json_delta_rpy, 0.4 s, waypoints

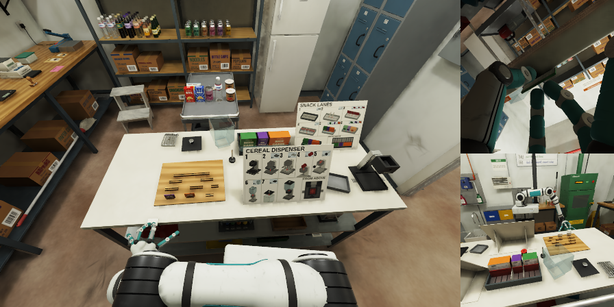R 277 576 4, 96 13 -24, 24 3 97, 15, tips 0 -16 147, 111 -36 131, 9 12 146, -9 13 147, -113 -37 129. Base. Camera 18 196 854, 65 4 -76, 7 -100 0

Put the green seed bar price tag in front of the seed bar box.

{"arm": {"position": {"x": 4.5, "y": 0.3, "z": 0.5}, "rotation": {"roll": 0.0, "pitch": -0.1, "yaw": 0.1}, "thumb": {"thumb_x": 0.0, "thumb_y": -0.3, "thumb_z": -0.8}, "index": {"index_x": 2.1, "index_y": -0.6, "index_z": -2.1}, "middle": {"middle_x": 0.1, "middle_y": 0.4, "middle_z": 0.2}, "ring": {"ring_x": -0.5, "ring_y": 0.5, "ring_z": -0.5}, "little": {"little_x": 0.0, "little_y": -0.1, "little_z": 0.0}}}
